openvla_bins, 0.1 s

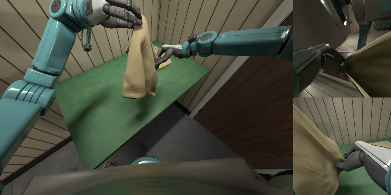R 36 -165 474, -74 62 26, -43 -73 52, 0, tips 16 37 125, 16 52 126, 6 45 63. L -29 -217 277, 94 2 33, -32 -18 93, 1, tips 20 -37 124, 22 -55 126, 4 -51 126. Base. Head -4 54. Camera 551, 0 -58 -81

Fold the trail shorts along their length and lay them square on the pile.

130 126 129 136 134 132 0 128 128 128 128 128 128 128 128 128 128 129 129 127 123 122 0 128 128 128 128 128 128 128 128 128 128 128 128 128 128
